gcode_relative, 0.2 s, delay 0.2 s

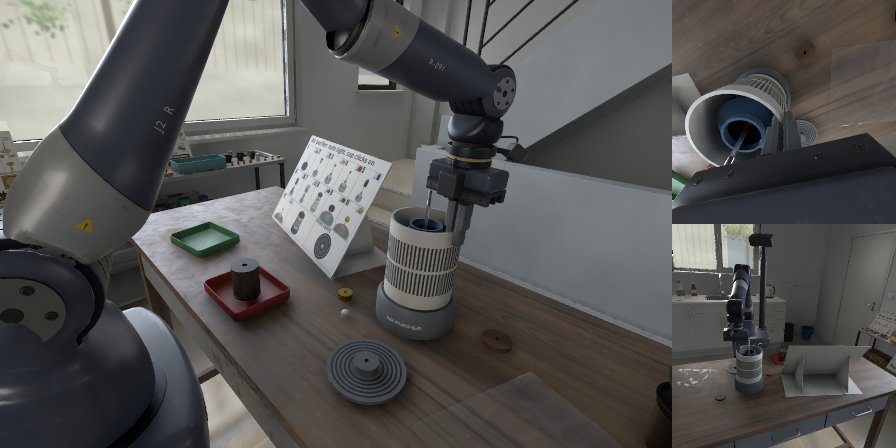R 580 -115 201, 0 0 -100, -10 -99 0, 4. Base. Camera 104 -372 438, 59 70 -40, 77 -64 3

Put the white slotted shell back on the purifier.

G91 G1 X0.2 Y0.2 Z-0.4 A0.0 B0.0 C-0.1 S24.1
